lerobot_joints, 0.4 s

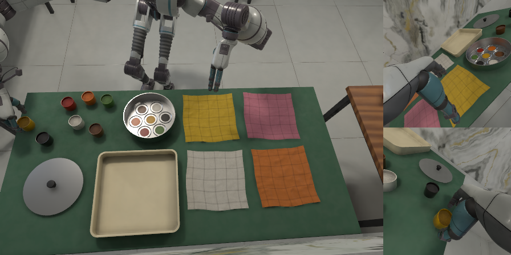R joints 107 60 -66 98 72 -63 17, 832 -321 860, 0 1 -100, 94 35 1, 49, tips 21 10 153, 22 105 154, 9 54 93. L joints 27 65 50 136 79 -103 26, 478 479 1010, 0 0 -100, -100 0 0, 119, tips 21 13 152, 30 -130 154, 6 -130 154. Torso joints 287. Base. Camera 1148 477 1850, -43 -5 -90, -22 97 5
{"right_j1.pos": 106.6, "right_j2.pos": 60.0, "right_j3.pos": -65.7, "right_j4.pos": 98.4, "right_j5.pos": 71.7, "right_j6.pos": -62.7, "right_j7.pos": 17.1, "right_grip.pos": 41, "right_thumb_x.pos": 21.1, "right_thumb_y.pos": 10.2, "right_thumb_z.pos": 153.4, "right_index_x.pos": 21.8, "right_index_y.pos": 104.9, "right_index_z.pos": 154.5, "right_middle_x.pos": 8.6, "right_middle_y.pos": 54.1, "right_middle_z.pos": 92.8, "left_j1.pos": 26.9, "left_j2.pos": 65.2, "left_j3.pos": 49.7, "left_j4.pos": 135.6, "left_j5.pos": 78.7, "left_j6.pos": -102.7, "left_j7.pos": 25.8, "left_grip.pos": 100, "left_thumb_x.pos": 21.4, "left_thumb_y.pos": 13.5, "left_thumb_z.pos": 151.9, "left_index_x.pos": 29.9, "left_index_y.pos": -129.6, "left_index_z.pos": 153.6, "left_middle_x.pos": 5.7, "left_middle_y.pos": -130.1, "left_middle_z.pos": 154.5, "t1.pos": 287.1, "forward.pos": 0.0, "left.pos": 0.0, "turn_left.pos": 0.0}

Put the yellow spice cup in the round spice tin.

{"right_j1.pos": 105.4, "right_j2.pos": 60.1, "right_j3.pos": -65.9, "right_j4.pos": 98.4, "right_j5.pos": 70.9, "right_j6.pos": -61.4, "right_j7.pos": 17.2, "right_grip.pos": 40, "right_thumb_x.pos": 21.3, "right_thumb_y.pos": 11.2, "right_thumb_z.pos": 153.4, "right_index_x.pos": 21.3, "right_index_y.pos": 104.4, "right_index_z.pos": 154.5, "right_middle_x.pos": 8.8, "right_middle_y.pos": 54.0, "right_middle_z.pos": 92.6, "left_j1.pos": 26.9, "left_j2.pos": 65.2, "left_j3.pos": 49.7, "left_j4.pos": 135.5, "left_j5.pos": 78.7, "left_j6.pos": -102.7, "left_j7.pos": 25.8, "left_grip.pos": 100, "left_thumb_x.pos": 21.4, "left_thumb_y.pos": 13.5, "left_thumb_z.pos": 151.9, "left_index_x.pos": 29.9, "left_index_y.pos": -129.6, "left_index_z.pos": 153.6, "left_middle_x.pos": 5.7, "left_middle_y.pos": -130.1, "left_middle_z.pos": 154.5, "t1.pos": 287.1, "forward.pos": 0.0, "left.pos": 0.0, "turn_left.pos": 0.0}
